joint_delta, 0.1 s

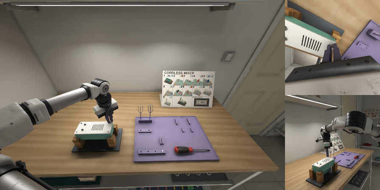R joints -64 109 93 111 71 81 -71, 693 62 150, -2 -1 -100, 45 -89 0, 7. Torso joints 676. Base. Camera 255 -21 632, 78 -19 -60, -24 -97 0

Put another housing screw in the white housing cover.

R501498503501503497499493
